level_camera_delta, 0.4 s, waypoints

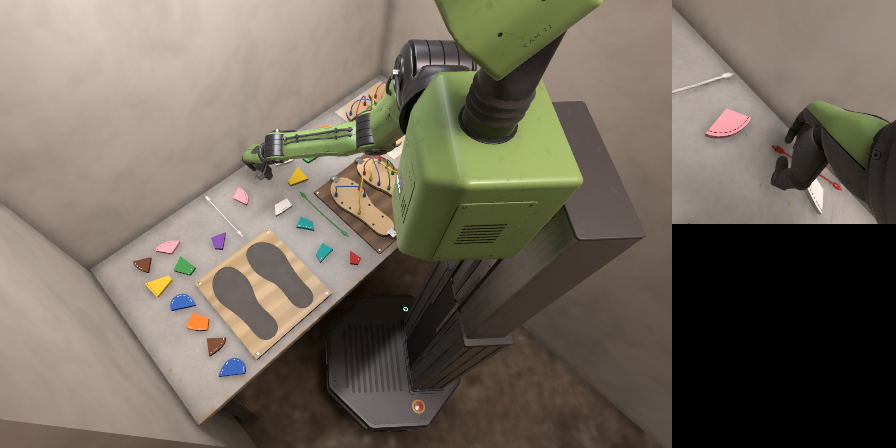R -229 1070 787, 7 100 6, -82 2 58, 14, tips 17 26 106, 17 66 108, 6 44 74, -10 40 66. Base. Camera 1105, 1 87 49, 100 -1 0

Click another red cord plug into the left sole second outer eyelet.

R497501502501496502497t500502499i500496499m501500500r500500499 B500500500
